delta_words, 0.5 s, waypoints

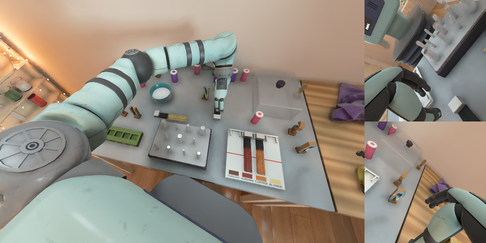R 433 386 69, 0 100 0, 47 0 88, 81, tips 13 -10 103, 18 89 104, 3 90 105. L 121 445 338, 17 98 -3, 19 0 98, 33, tips 13 -17 104, 18 -62 105, 4 -62 105. Base. Head 28 52. Camera 1343, -6 86 51, 100 7 0

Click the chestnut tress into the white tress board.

R right 0 tipaway 0 L right 1 down 79 near 2 tipaway 0 open 1t500500500i500500500m500500500
